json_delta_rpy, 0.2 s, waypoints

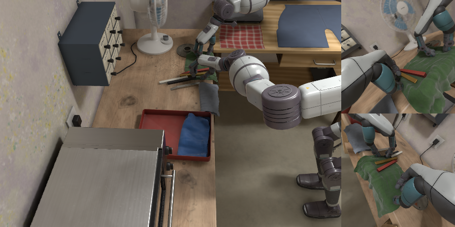R 767 -365 841, 0 0 -100, 82 57 0, 24, tips 22 36 153, 30 80 155, 6 81 154. L 794 -182 850, 37 -15 -92, -86 33 -40, 22, tips 22 -37 153, 30 -79 155, 6 -79 155. Base. Camera 791 1004 1855, 9 -67 -74, -100 -9 -4

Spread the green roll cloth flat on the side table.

{"right": {"position": {"x": -0.5, "y": 0.0, "z": -2.2}, "rotation": {"roll": -0.2, "pitch": 0.2, "yaw": 0.1}, "grip": 0.21, "thumb": {"thumb_x": 0.0, "thumb_y": 0.1, "thumb_z": 0.2}, "index": {"index_x": -0.2, "index_y": 0.7, "index_z": 0.1}, "middle": {"middle_x": 0.0, "middle_y": 0.2, "middle_z": 0.0}}, "left": {"position": {"x": 0.0, "y": 0.1, "z": -4.0}, "thumb": {"thumb_x": 0.0, "thumb_y": 0.7, "thumb_z": 0.3}, "index": {"index_x": 0.0, "index_y": -0.1, "index_z": 0.0}, "middle": {"middle_x": -0.1, "middle_y": -0.1, "middle_z": 0.1}}, "base": {"forward": 0.2, "left": -0.2, "turn_left": 0.0}}
